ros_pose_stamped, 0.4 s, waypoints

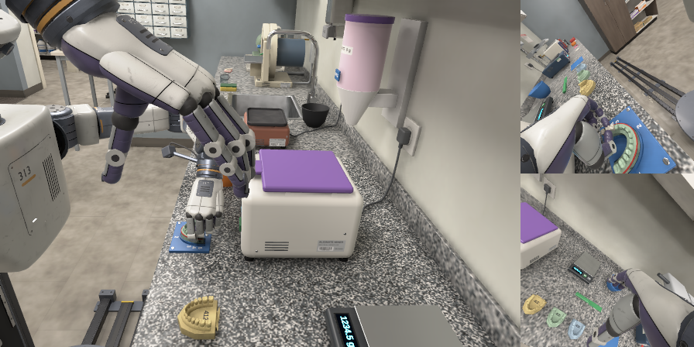R 474 -364 375, 0 0 -100, 100 0 0, 96, tips 15 -12 123, 21 106 124, 4 106 125, -13 107 122, -28 104 102. L 447 -9 24, -3 -5 -100, 11 99 -5, 1, tips 18 -34 106, 19 -55 108, 6 -45 63, -10 -42 56, -22 -42 51. Camera 527 -660 529, 7 89 -46, 100 -6 5
right_pose: {position: {x: 0.4737, y: -0.3637, z: 0.3748}, orientation: {x: -0.707, y: -0.707, z: 0.000, w: 0.000}}
right_gripper: {position: 0.0960}
right_thumb: {thumb_x: 0.0150, thumb_y: -0.0120, thumb_z: 0.1231}
right_index: {index_x: 0.0211, index_y: 0.1056, index_z: 0.1242}
right_middle: {middle_x: 0.0039, middle_y: 0.1063, middle_z: 0.1253}
right_ring: {ring_x: -0.0125, ring_y: 0.1067, ring_z: 0.1216}
right_little: {little_x: -0.0281, little_y: 0.1044, little_z: 0.1022}
left_pose: {position: {x: 0.4466, y: -0.0090, z: 0.0242}, orientation: {x: -0.054, y: -0.998, z: 0.024, w: 0.016}}
left_gripper: {position: 0.0008}
left_thumb: {thumb_x: 0.0179, thumb_y: -0.0341, thumb_z: 0.1061}
left_index: {index_x: 0.0193, index_y: -0.0546, index_z: 0.1080}
left_middle: {middle_x: 0.0063, middle_y: -0.0451, middle_z: 0.0628}
left_ring: {ring_x: -0.0103, ring_y: -0.0422, ring_z: 0.0560}
left_little: {little_x: -0.0221, little_y: -0.0420, little_z: 0.0507}

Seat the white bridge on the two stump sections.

right_pose: {position: {x: 0.4739, y: -0.3636, z: 0.3747}, orientation: {x: -0.707, y: -0.707, z: 0.000, w: 0.000}}
left_pose: {position: {x: 0.4466, y: -0.0091, z: 0.0214}, orientation: {x: -0.054, y: -0.998, z: 0.023, w: 0.015}}
left_gripper: {position: 0.0000}
left_thumb: {thumb_x: 0.0179, thumb_y: -0.0361, thumb_z: 0.1051}
left_index: {index_x: 0.0203, index_y: -0.0476, index_z: 0.1040}
left_middle: {middle_x: 0.0064, middle_y: -0.0451, middle_z: 0.0627}
left_ring: {ring_x: -0.0105, ring_y: -0.0424, ring_z: 0.0560}
left_little: {little_x: -0.0217, little_y: -0.0421, little_z: 0.0505}
